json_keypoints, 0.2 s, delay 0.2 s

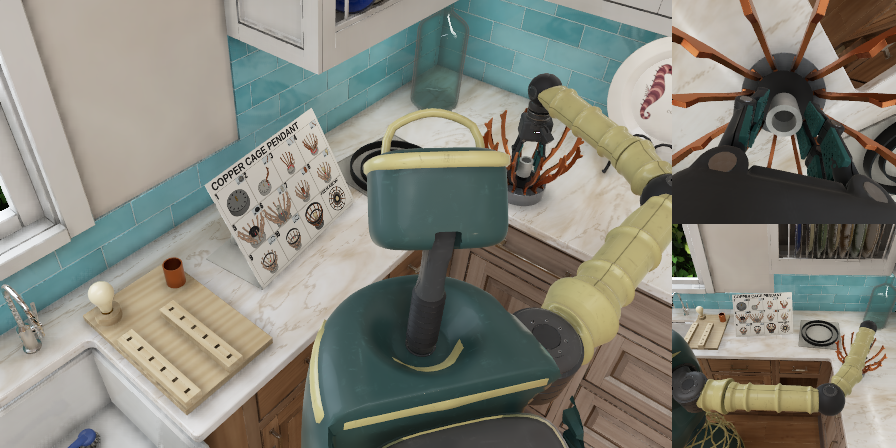R 818 -638 108, -1 0 -100, 34 94 0, 48. Base. Camera -445 258 1143, 72 -19 -66, -24 -97 1
{"arm": {"points": [819.0, -638.4, 228.4, 806.5, -670.3, 108.4, 829.7, -605.9, 108.4]}, "base": [0.0, 0.0, 0.000]}

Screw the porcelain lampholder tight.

{"arm": {"points": [818.0, -638.0, 228.8, 809.2, -659.8, 108.8, 825.1, -615.7, 108.8]}, "base": [0.0, 0.1, 0.000]}
